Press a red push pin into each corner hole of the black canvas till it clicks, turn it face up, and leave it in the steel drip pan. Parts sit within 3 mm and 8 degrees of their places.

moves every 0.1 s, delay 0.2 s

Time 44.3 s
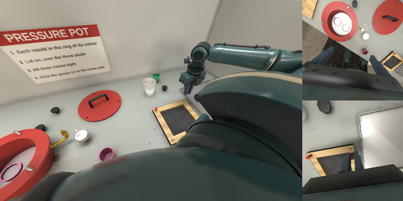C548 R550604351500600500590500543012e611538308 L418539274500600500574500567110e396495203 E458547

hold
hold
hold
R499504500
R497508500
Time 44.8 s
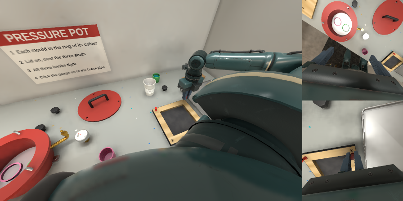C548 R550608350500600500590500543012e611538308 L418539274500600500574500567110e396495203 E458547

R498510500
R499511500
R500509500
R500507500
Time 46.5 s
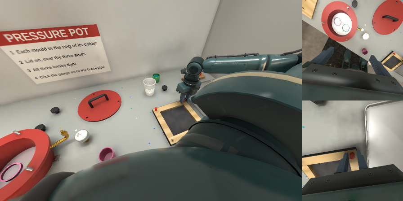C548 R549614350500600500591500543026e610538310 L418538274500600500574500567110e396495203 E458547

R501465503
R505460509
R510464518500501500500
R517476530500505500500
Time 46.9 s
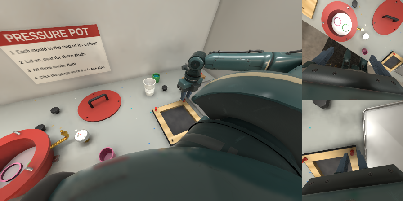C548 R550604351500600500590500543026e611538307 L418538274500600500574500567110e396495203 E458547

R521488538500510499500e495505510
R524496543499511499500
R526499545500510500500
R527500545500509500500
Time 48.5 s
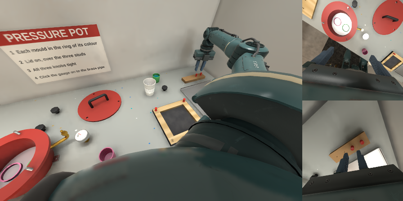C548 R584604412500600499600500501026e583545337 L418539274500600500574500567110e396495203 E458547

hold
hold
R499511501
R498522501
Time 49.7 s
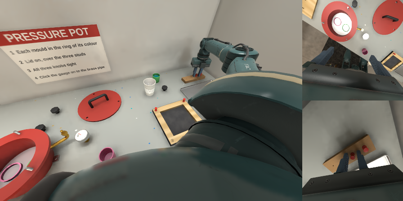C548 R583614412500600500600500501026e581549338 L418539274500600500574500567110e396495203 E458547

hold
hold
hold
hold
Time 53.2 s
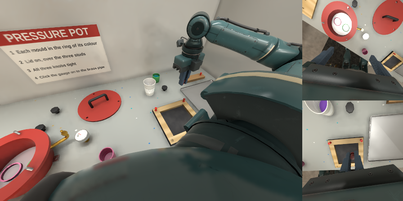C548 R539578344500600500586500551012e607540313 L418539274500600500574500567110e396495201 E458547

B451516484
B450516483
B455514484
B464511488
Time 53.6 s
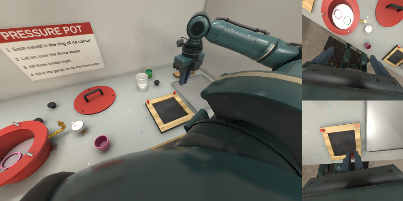C548 R539578344500600500586500551012e608540312 L418539274500600500574500567110e397495201 E458547

B478507493
hold
R498501502499500499500
hold
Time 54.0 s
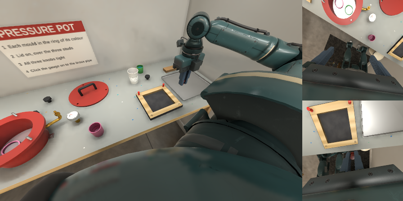C547 R539577344500600501586500551012e606540316 L418538274500600500574500567110e395496204 E458547

hold
hold
hold
R500501500
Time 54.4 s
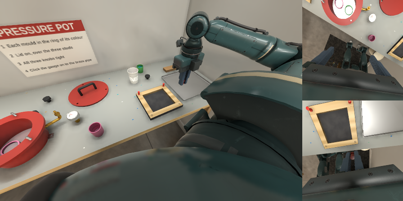C548 R539577344501600500586500551012e606540316 L418539274500600500574500567110e396495203 E458547

hold
hold
hold
R505523501
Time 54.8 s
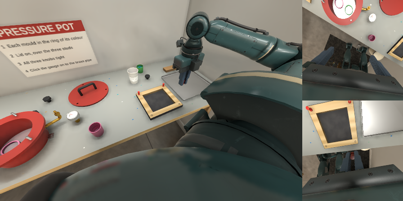C548 R539578344501600500586500551012e606540315 L418539274500600500574500567110e396495203 E458547

R510545503
R510551503
R507547502501499501500
R504542501
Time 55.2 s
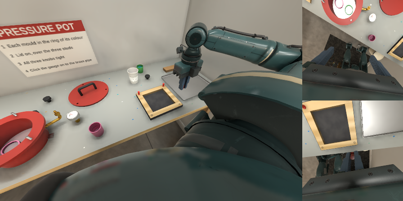C548 R541590345501600499586500551012e609539311 L418539274500600500574500567110e396495203 E458547

R502536500
R501522500
hold
R500500499
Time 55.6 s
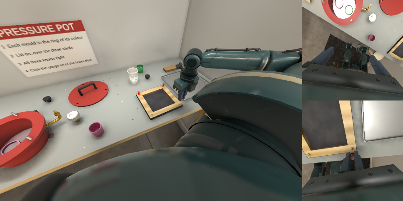C548 R543607345500600500586500552012e609538311 L418539274500600500574500567110e396495203 E458547

hold
R500501500
R499504501
R499507501
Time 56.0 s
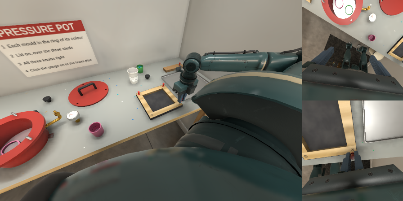C548 R543608345500600500586500552012e609538311 L418539274500600500574500567110e396495203 E458547

R499509501
R500509501
R500508500
R500507500
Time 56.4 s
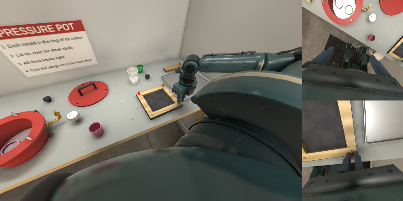C548 R542610345500600500586500551012e608538312 L418539274500600500574500567110e396495203 E458547

R500507500
R500509500
R500510499
R500510499
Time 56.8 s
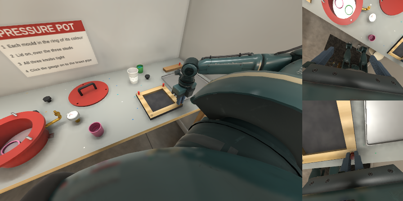C548 R542613346500600501586500551012e608538313 L418539274500600500574500567110e396495203 E458547

R500510499
hold
hold
R501502499
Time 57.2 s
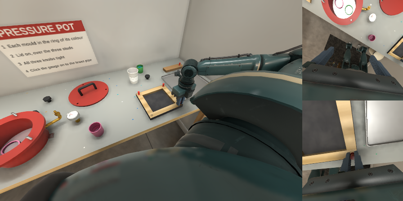C547 R542614346500600501586500551012e607538314 L418539274500600500574500567110e396495203 E458547

R501499499499500500514
R501498499
hold
hold
R500497501
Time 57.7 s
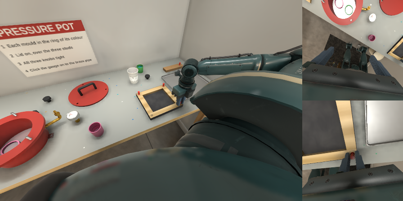C548 R543614345500600500586500551021e608538313 L418539274500600500574500567110e396495203 E458547

R500480502
R501462503
R504456509
R508460517500501500500
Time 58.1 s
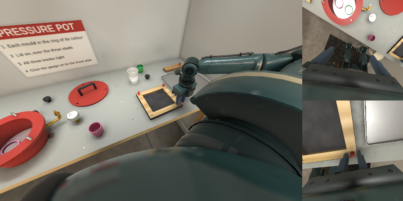C548 R543610345500600500586500551026e608538312 L418539274500600500574500567110e396495203 E458547

R513469528500507500500
R518478536499513499500
R521485543499514499500
R523489547500513500500
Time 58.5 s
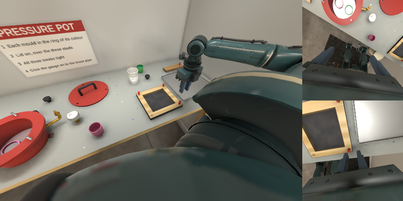C548 R547592355500600500589500546026e608538312 L418539274500600500574500567110e396495203 E458547

R524491549501513500500
R525491549501513499500
R524491549500513499500
R524491549500514499500
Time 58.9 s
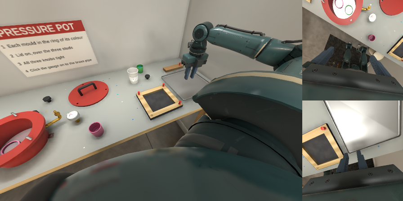C548 R557587375499600499596501527026e604539318 L418539274500600500574500567110e396495203 E458547

R525492550501514499500
R524492550501513499500
R522492546501512499500
R520492541501511499500
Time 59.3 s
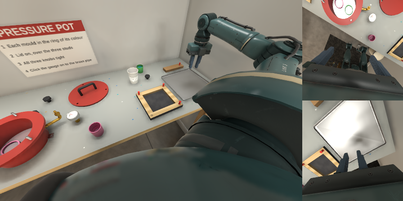C548 R566583393500600499600501509026e597540326 L418539274500600500574500567110e396495203 E458547

R516494531501508499500
R508498516
Re496494502
hold
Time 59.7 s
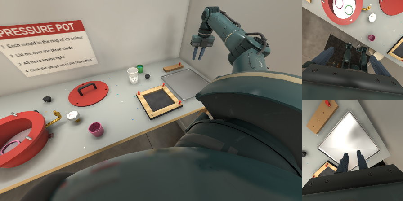C548 R574580411499600499600501493026e580541338 L418539274500600500574500567110e396495203 E458547

hold
R500500500
hold
hold
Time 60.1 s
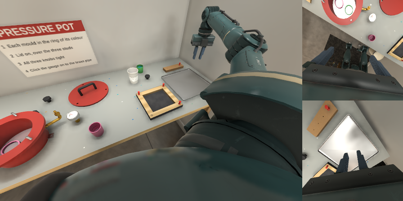C548 R574580411500600499600500493026e581539338 L418539274500600500574500567110e396495203 E458547

B503499500
B513495500
B527489501
B539484501
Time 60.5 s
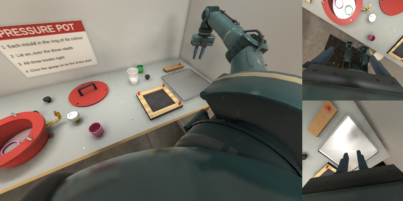C547 R574580411500600500600500493026e581540338 L418539274500600500574500567110e396495203 E458547

B547481501
B550480501
B548481501
B541484501
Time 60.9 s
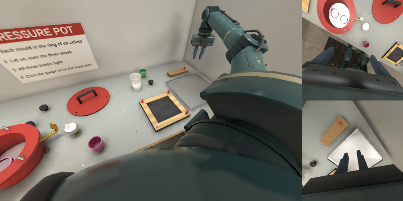C548 R574580411500600500600500493026e581539338 L418539274500600500574500567110e396495203 E458547

B530489501
B516494500
R501498498500500500500
hold
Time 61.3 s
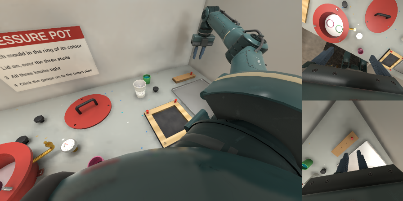C548 R574580411500600499600500493026e581539337 L418539274500600500574500567110e396495202 E458547

hold
hold
hold
hold
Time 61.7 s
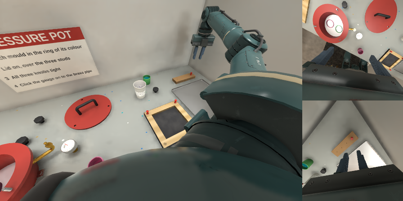C548 R574580411500600499600500494026e581539338 L418539274500600500574500567110e396495203 E458547

hold
R501518506
R502536512
R503542512501500500500
R502538509
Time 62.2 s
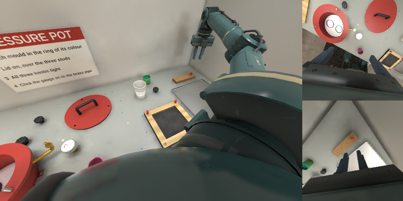C548 R575585413500600499600500493026e578541340 L418539274500600500574500567110e396495203 E458547

R501535505
R500530502
R501518501
hold
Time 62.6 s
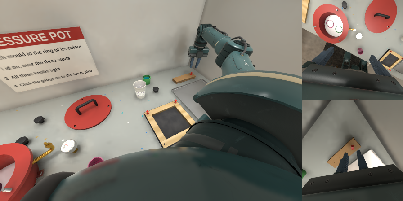C548 R575602416500600500600500493026e575547341 L418539274500600500574500567110e396495203 E458547

R500500500
hold
R500502500
R500511500
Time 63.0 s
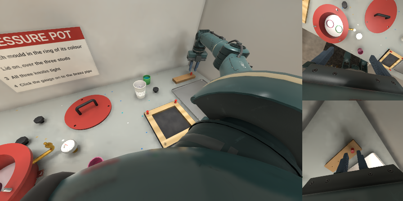C548 R575605416500600500600500493026e574547341 L418539274500600500574500567110e396495203 E458547

R500520500
R500520500
R500515500
R500508500
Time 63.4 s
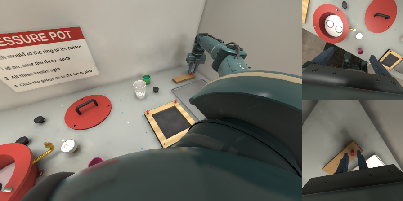C548 R575611416500600500600500493026e573550341 L418539274500600500574500567110e396495203 E458547

hold
hold
R500499500500500500474
hold
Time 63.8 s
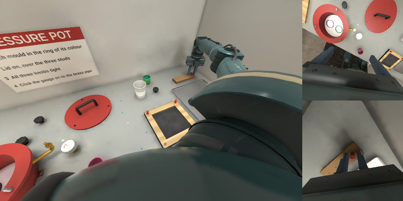C548 R575613416500600500600500493026e573551341 L418539274500600500574500567110e396495203 E458547

hold
hold
hold
hold
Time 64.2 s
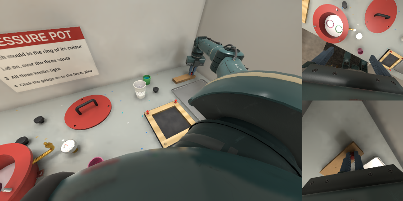C548 R575613416500600500600500493012e573551341 L418539274500600500574500567110e396495203 E458547

R500495500
R500487500
R498473499
R495461496
R490458489
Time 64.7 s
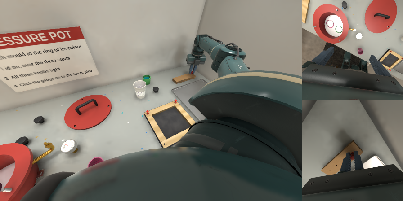C548 R575607416500600500600500493012e574548341 L418539274500600500574500567110e396495203 E458547

R483463480500498500500
R475474470499489500500
R468483462499479500500
R462490455499475501500
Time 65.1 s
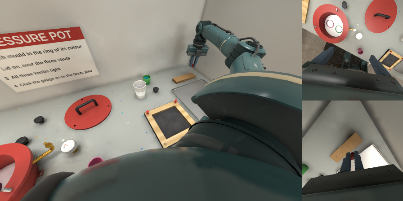C548 R568591408500600501600500500012e586544335 L418539274500600500574500567110e396495203 E458547

R458492450499476501500
R457493448499478501500
R456493448498479501500
R456493449498478501500
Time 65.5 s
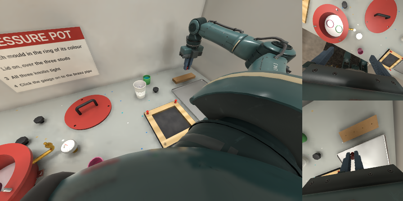C548 R554588390501600501595499530012e594542328 L418539274500600500574500567110e396495203 E458547

R457494449499478500500
R457493448499479500500
R456493448499479501500
R455493448498478501500
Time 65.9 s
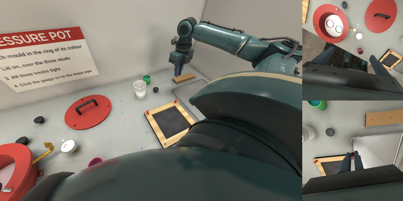C548 R534584366501600501579499561012e597540326 L418539274500600500574500567110e396495203 E458547

R455493449498478501500
R456493448498478500500
R456492448499478500500
R456492448499478501500
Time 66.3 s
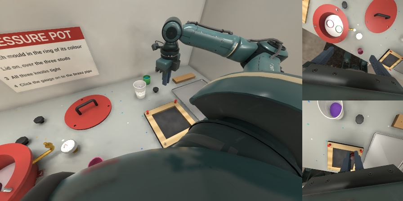C548 R516581344501600500556499583012e588543333 L418539274500600500574500567110e396495203 E458547

R458493451499480501500e454490525
R473496467499487500500e469484516
R490498487499495500500e488492505
hold
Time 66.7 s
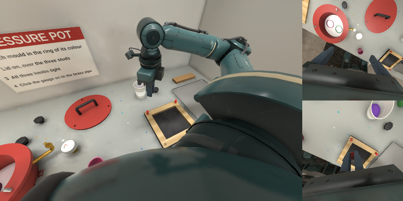C548 R501578325501600501531499595012e571541343 L418539274500600500574500567110e396495203 E458547

R500500501
B499500500
B493503500
B480508500
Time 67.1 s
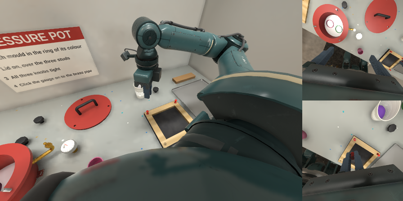C548 R500578324501600500531500595012e571541343 L418539274500600500574500567110e396495203 E458547

B467513499
B456517499
B450520499
B450520499
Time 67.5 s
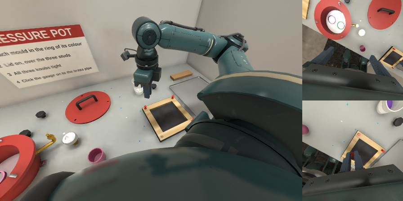C548 R500578324501600500531500595012e571541343 L418539274500600500574500567110e396495203 E458547

B455518499
B463515499
B475510499
B490504500
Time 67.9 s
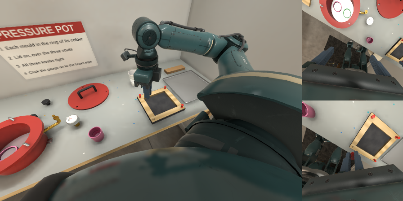C547 R500577324500600500531500595012e570541345 L418538274500600500574500567110e395495206 E458547

hold
hold
hold
hold
